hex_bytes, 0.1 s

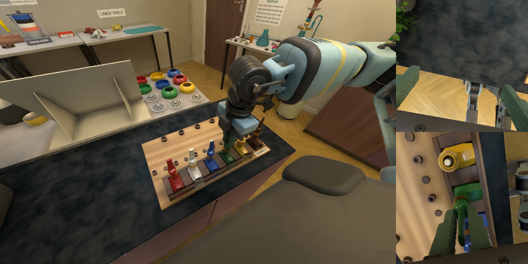R 99 337 265, -3 100 -1, 46 0 -89, 17. L -375 205 40, 0 100 0, 88 0 48, 110. Base. Head -29 48. Camera 467, 0 74 67, 100 0 0

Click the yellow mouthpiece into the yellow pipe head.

7FF8037DE800800800D88800800800800800800000800800800800800
